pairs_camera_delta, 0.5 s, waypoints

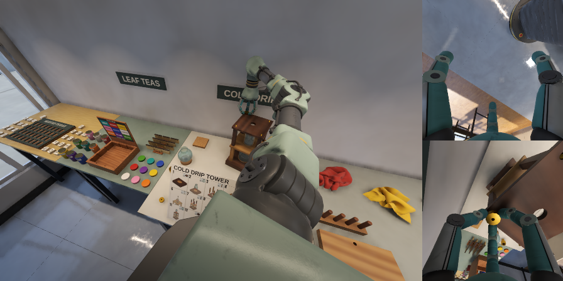R 206 -168 814, 1 73 69, -31 65 -69, 24, tips 0 -19 147, 18 11 147, -18 10 147. L -355 575 -138, 0 73 68, 55 -57 61, 142, tips 0 82 147, 71 -41 147, -71 -41 147. Base. Head -57 43. Camera 774, 0 -73 -69

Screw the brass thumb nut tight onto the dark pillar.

R: position x=+0 y=+0 z=+1 rotation rx=+0.3 ry=+39.4 rz=+37.2 grip=-17 thumb thumb_x=+0 thumb_y=+9 thumb_z=-4 index index_x=-11 index_y=-7 index_z=-6 middle middle_x=+11 middle_y=-6 middle_z=-6 | L: position x=+0 y=+0 z=+0 | base forward=+0 left=+0 turn_left=+0.0
